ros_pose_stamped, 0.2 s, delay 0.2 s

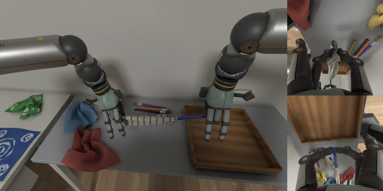R 488 -195 159, 0 0 -100, -100 0 0, 3, tips 0 -13 129, 23 78 145, 0 8 130, -23 87 141. L 503 129 110, -1 -35 -94, 100 -1 0, 0, tips 0 13 146, 23 -85 143, 0 -4 148, -23 -77 145. Base. Camera 139 8 552, 75 7 -65, 9 -100 0
right_pose: {position: {x: 0.4881, y: -0.1953, z: 0.1594}, orientation: {x: 0.706, y: -0.709, z: 0.000, w: 0.000}}
right_gripper: {position: 0.0033}
right_thumb: {thumb_x: 0.0000, thumb_y: -0.0131, thumb_z: 0.1292}
right_index: {index_x: 0.0230, index_y: 0.0784, index_z: 0.1447}
right_middle: {middle_x: 0.0000, middle_y: 0.0079, middle_z: 0.1297}
right_ring: {ring_x: -0.0230, ring_y: 0.0872, ring_z: 0.1412}
left_pose: {position: {x: 0.5030, y: 0.1292, z: 0.1102}, orientation: {x: 0.701, y: 0.691, z: -0.126, w: 0.122}}
left_gripper: {position: 0.0000}
left_thumb: {thumb_x: 0.0000, thumb_y: 0.0125, thumb_z: 0.1461}
left_index: {index_x: 0.0230, index_y: -0.0850, index_z: 0.1425}
left_middle: {middle_x: 0.0000, middle_y: -0.0043, middle_z: 0.1483}
left_ring: {ring_x: -0.0230, ring_y: -0.0771, ring_z: 0.1450}
base: {forward: 0.0000, left: 0.0000, turn_left: 0.000}

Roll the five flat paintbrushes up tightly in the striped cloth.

right_pose: {position: {x: 0.4882, y: -0.2061, z: 0.1607}, orientation: {x: 0.705, y: -0.709, z: 0.000, w: 0.001}}
right_gripper: {position: 0.0000}
right_thumb: {thumb_x: 0.0000, thumb_y: -0.0040, thumb_z: 0.1244}
right_index: {index_x: 0.0230, index_y: 0.0790, index_z: 0.1442}
right_middle: {middle_x: 0.0000, middle_y: -0.0069, middle_z: 0.1199}
right_ring: {ring_x: -0.0230, ring_y: 0.0884, ring_z: 0.1407}
left_pose: {position: {x: 0.5031, y: 0.1299, z: 0.1101}, orientation: {x: 0.701, y: 0.691, z: -0.126, w: 0.122}}
left_thumb: {thumb_x: 0.0000, thumb_y: -0.0063, thumb_z: 0.1372}
left_index: {index_x: 0.0230, index_y: -0.0898, index_z: 0.1396}
left_middle: {middle_x: 0.0000, middle_y: 0.0244, middle_z: 0.1315}
left_ring: {ring_x: -0.0230, ring_y: -0.0772, ring_z: 0.1449}
